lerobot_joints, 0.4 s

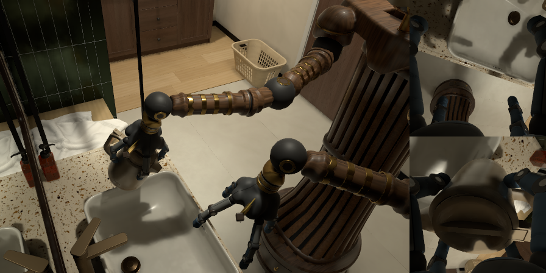R joints -30 92 83 43 82 80 -93, 965 -184 306, 20 -26 -94, -20 -95 22, 124, tips 0 -72 179, 70 -1 179, -2 71 179, -73 -2 179. L joints 45 98 -83 89 -90 80 26, 834 233 378, 30 -11 -95, 89 -32 32, 195, tips 0 110 179, 110 0 179, 0 -110 179, -110 0 179. Torso joints 358. Camera 1207 619 1188, -40 -62 -68, -87 48 7
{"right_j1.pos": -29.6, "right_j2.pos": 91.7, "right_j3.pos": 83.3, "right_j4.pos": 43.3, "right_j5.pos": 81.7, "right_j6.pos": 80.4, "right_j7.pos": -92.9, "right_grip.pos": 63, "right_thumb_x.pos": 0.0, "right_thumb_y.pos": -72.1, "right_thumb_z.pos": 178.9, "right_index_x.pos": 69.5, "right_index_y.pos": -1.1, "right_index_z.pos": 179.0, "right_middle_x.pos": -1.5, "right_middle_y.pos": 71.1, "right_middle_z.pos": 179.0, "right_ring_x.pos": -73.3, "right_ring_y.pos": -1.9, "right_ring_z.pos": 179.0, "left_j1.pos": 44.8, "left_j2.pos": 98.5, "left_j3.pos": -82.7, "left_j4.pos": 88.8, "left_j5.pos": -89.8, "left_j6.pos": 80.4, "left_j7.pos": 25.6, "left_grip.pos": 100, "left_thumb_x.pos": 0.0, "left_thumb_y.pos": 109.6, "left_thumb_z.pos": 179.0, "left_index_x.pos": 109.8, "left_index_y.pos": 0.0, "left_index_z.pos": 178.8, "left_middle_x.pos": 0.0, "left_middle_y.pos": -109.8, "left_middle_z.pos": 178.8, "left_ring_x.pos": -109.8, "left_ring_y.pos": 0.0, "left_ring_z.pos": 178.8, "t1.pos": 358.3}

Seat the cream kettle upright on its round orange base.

{"right_j1.pos": -38.7, "right_j2.pos": 86.0, "right_j3.pos": 78.8, "right_j4.pos": 54.8, "right_j5.pos": 85.7, "right_j6.pos": 62.7, "right_j7.pos": -109.3, "right_grip.pos": 56, "right_thumb_x.pos": 0.0, "right_thumb_y.pos": -55.4, "right_thumb_z.pos": 177.0, "right_index_x.pos": 37.3, "right_index_y.pos": 0.9, "right_index_z.pos": 171.9, "right_middle_x.pos": -1.5, "right_middle_y.pos": 40.5, "right_middle_z.pos": 173.0, "right_ring_x.pos": -38.9, "right_ring_y.pos": -0.8, "right_ring_z.pos": 172.9, "left_j1.pos": 44.8, "left_j2.pos": 98.4, "left_j3.pos": -82.8, "left_j4.pos": 89.1, "left_j5.pos": -89.9, "left_j6.pos": 80.3, "left_j7.pos": 25.7, "left_grip.pos": 100, "left_thumb_x.pos": 0.0, "left_thumb_y.pos": 109.5, "left_thumb_z.pos": 179.1, "left_index_x.pos": 109.9, "left_index_y.pos": 0.0, "left_index_z.pos": 178.8, "left_middle_x.pos": 0.0, "left_middle_y.pos": -109.9, "left_middle_z.pos": 178.8, "left_ring_x.pos": -109.8, "left_ring_y.pos": 0.0, "left_ring_z.pos": 178.8, "t1.pos": 359.9}
